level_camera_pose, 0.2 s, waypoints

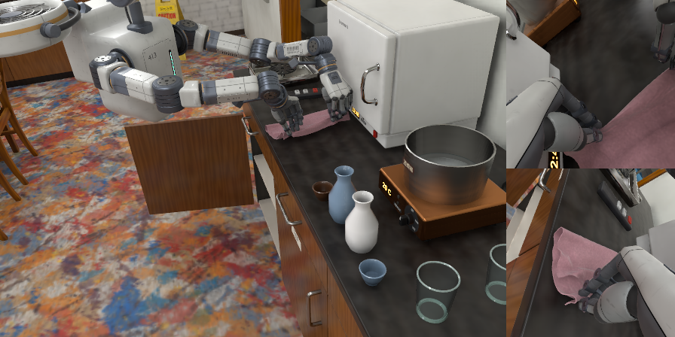R 44 653 1188, 26 96 -3, 11 0 99, 0, tips 14 39 125, 21 51 126, 3 48 126, -13 47 122, -27 49 110. L 188 652 1247, 1 100 0, -37 0 93, 0, tips 14 -39 126, 20 -52 126, 4 -49 126, -13 -47 121, -27 -49 110. Camera 1494, -5 55 83, 100 10 0
R511663547526596497511500599000t500500500i500500500m500500500r500500500l500500500 L547663562501600500463500593000t500500500i500500500m500500500r500500500l500500500

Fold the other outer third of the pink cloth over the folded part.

Rt503523491i498487495m501493497 Lt503474490i500515494m501507496
